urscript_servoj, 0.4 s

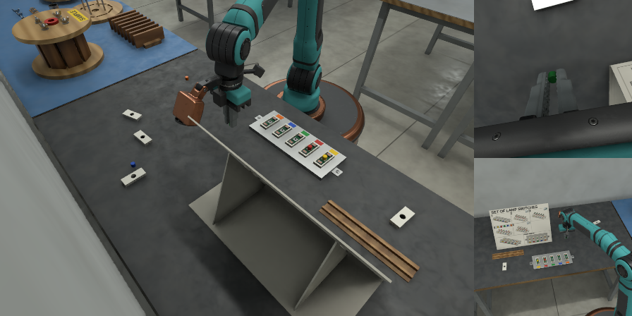R joints -28 9 98 0 73 19, 659 323 82, 1 0 -100, -16 99 0, 11. Base. Camera 987 883 636, -35 -57 -74, -84 54 -1
servoj([-0.4965, 0.1552, 1.7022, -0.0019, 1.2753, 0.3400])
rq_move(229)
set_base([0.000, 0.000, 0.0000])

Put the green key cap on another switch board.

servoj([-0.6459, 0.0557, 1.8234, 0.0021, 1.2576, 0.4885])
rq_move(236)
